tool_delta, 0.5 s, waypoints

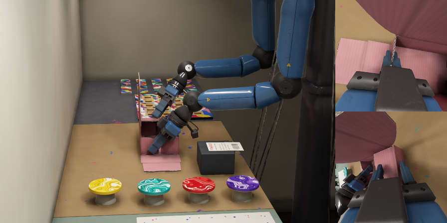R -43 633 1985, -54 70 -47, -6 52 85, 48. L -50 691 1788, -64 77 -4, -7 0 100, 7. Base. Camera 717, 0 30 96, 100 0 0

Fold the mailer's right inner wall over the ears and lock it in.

R487507535459500472497 L496499505500500500493 B500500500
